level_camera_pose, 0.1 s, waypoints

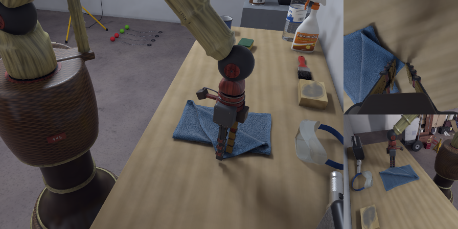R 146 567 557, 0 100 -1, -52 0 -85, 31. Camera 598, 0 62 79, 100 1 0
R537642389500600499448500415031

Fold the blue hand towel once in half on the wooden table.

R537643389501600499448500415031
